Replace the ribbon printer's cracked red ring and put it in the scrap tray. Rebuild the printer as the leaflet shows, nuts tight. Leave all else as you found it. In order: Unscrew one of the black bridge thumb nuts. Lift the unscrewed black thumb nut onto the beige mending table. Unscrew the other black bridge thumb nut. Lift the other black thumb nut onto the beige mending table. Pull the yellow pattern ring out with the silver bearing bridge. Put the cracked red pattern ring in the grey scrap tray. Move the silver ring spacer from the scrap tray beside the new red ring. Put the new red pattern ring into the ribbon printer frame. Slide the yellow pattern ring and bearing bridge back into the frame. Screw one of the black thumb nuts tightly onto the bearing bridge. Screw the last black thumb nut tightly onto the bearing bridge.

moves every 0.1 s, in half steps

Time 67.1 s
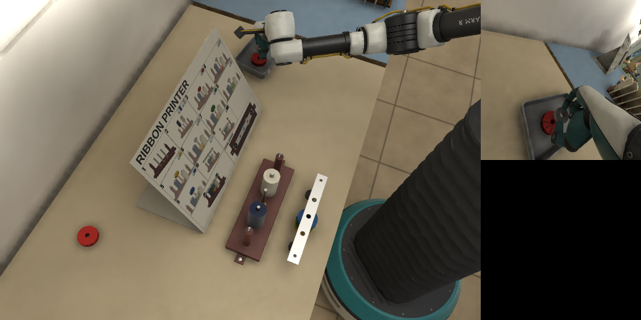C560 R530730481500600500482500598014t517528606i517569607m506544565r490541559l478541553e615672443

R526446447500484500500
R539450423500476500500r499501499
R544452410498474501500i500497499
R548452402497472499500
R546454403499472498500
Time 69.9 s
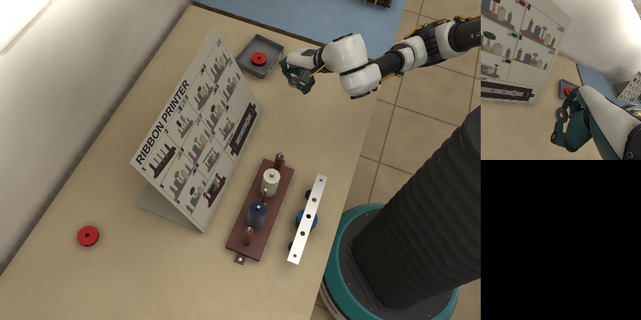C560 R549704425500600500437500578014t518528606i517569607m506545564r490542557l478541552e634680441

B529522503
B533526503
Rt499503499 B536528503
B541531504
B544534504
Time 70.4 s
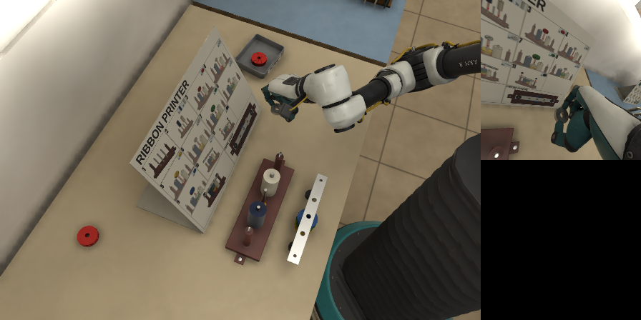C560 R536704402500600500436500577014t517528606i517569607m506545564r490542557l478541552e622680421

B546536504
B549537505
B551538505
B552540505
B552540505
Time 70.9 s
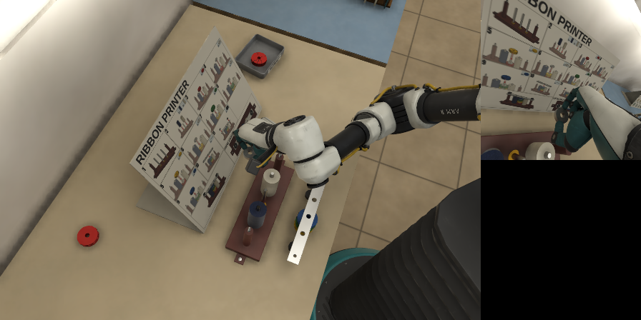C560 R518704369500600500435500576014t517528606i517569607m506545564r490542557l478541552e605679390

B553540505
B553540505
B551539504
B550538504
B548536504
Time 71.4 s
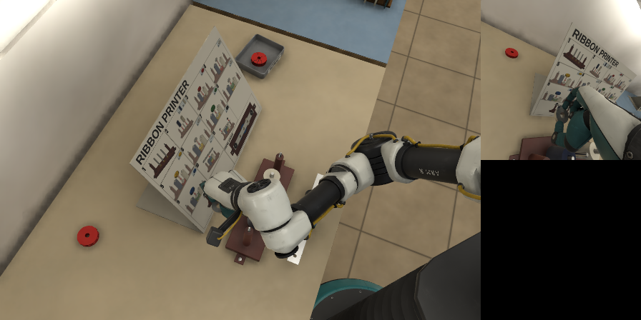C560 R501704335500600500433500575014t517528606i517569607m506545564r490542557l478541552e587679358

B544534504
B541532504
B539529504
B534526503
B529523503
